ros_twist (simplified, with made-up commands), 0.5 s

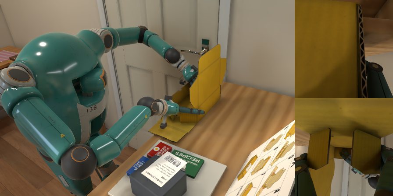R 447 166 922, 27 83 -49, -96 24 -12, 126, tips 0 -88 137, 12 83 141, -12 86 140. L 506 354 915, 79 -16 -60, 20 98 -1, 8, tips 0 16 144, 12 -10 145, -12 -8 144. Base. Camera 736 -666 1503, -41 76 -51, 90 43 -9

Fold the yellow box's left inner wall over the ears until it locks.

right_twist: {linear: {x: 0.000, y: 0.000, z: 0.000}, angular: {x: 0.00, y: 0.00, z: 0.00}}
right_gripper: {position: 0.126}
right_thumb: {thumb_x: 0.000, thumb_y: 0.000, thumb_z: 0.000}
right_index: {index_x: 0.000, index_y: 0.000, index_z: 0.000}
right_middle: {middle_x: 0.000, middle_y: 0.000, middle_z: 0.000}
left_twist: {linear: {x: 0.000, y: 0.001, z: -0.030}, angular: {x: 0.02, y: -0.02, z: 0.00}}
left_gripper: {position: 0.000}
left_thumb: {thumb_x: 0.000, thumb_y: -0.005, thumb_z: 0.000}
left_index: {index_x: 0.000, index_y: 0.000, index_z: 0.000}
left_middle: {middle_x: 0.000, middle_y: 0.000, middle_z: 0.000}
cmd_vel: {linear: {x: -0.001, y: 0.000}, angular: {z: 0.001}}
